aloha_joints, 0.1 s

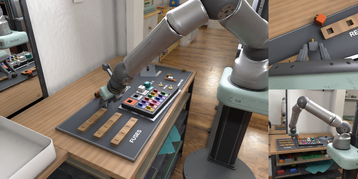R joints 22 57 -39 99 1 15 -114, 346 -529 36, -17 -55 -82, -95 31 0, 33. Torso joints 481. Base. Camera 948 -71 521, -77 -41 -49, -47 88 0
[0.376, 0.994, -0.685, 1.731, 0.020, 0.267, -1.994, 0.30, 0.481, 0.000, 0.000, 0.000]

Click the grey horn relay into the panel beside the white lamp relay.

[0.376, 0.994, -0.685, 1.731, 0.020, 0.267, -1.994, 0.00, 0.481, 0.000, 0.000, 0.000]
